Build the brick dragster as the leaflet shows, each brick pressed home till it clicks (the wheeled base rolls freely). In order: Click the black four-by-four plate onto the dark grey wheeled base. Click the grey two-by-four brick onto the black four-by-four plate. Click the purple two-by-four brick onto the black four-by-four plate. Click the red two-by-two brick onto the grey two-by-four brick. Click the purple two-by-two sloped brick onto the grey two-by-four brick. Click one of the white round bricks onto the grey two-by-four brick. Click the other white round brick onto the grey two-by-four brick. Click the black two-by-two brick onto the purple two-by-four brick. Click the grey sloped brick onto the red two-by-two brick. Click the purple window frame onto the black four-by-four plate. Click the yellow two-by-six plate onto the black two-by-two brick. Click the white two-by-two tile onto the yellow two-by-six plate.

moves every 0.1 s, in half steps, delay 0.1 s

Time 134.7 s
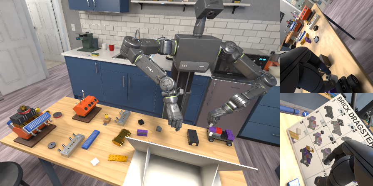C531 R545618368500600500530500405018t513518605i513560605m506536562r491534555l482533550e487545439 L614648405493598480599503483005t513474604i514451605m506462553r491465547l482465543e701593448

L498516498500500500500
L498510496
hold
L500504498
hold
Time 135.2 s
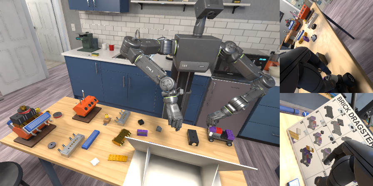C531 R545618368500600500530500405018t513518605i513560605m506536562r491534555l482533550e487545439 L614651404493598480599503484005t513474604i514451605m506462553r491465547l482465543e700594447

L500504502
hold
L500504504
hold
hold
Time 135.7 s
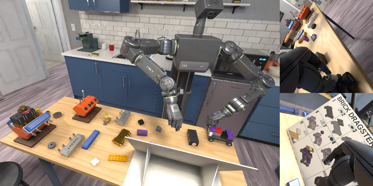C531 R545618368500600500530500405018t513518605i513560605m506536562r491534555l482533550e487545439 L614652404493598480599503484005t513474604i514451605m506462553r491465547l482465543e700594447

hold
hold
L500496502
L500492502
L500492504
